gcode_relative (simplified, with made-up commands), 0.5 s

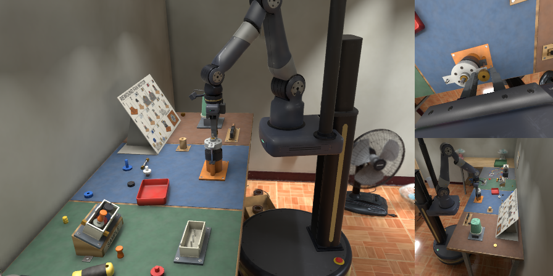R 381 164 152, 1 0 -100, -13 -99 0, 31. Base. Camera 409 1403 668, 0 -92 -40, -100 2 -5

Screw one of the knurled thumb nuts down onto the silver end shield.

G91 G1 X0.0 Y0.3 Z0.0 A0.0 B0.3 C60.1 S31.4
